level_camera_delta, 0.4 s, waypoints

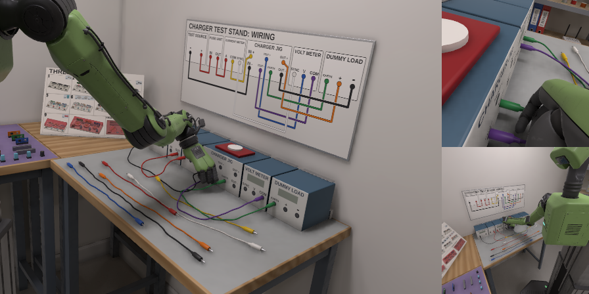R 13 515 1204, 21 94 28, 59 11 -80, 6, tips 18 31 106, 18 62 108, 7 43 74, -10 40 66. Base. Camera 536, 3 31 95, 99 -11 0

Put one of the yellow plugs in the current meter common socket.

R480462480498490494499t500501500i500501500m500500499r500500500
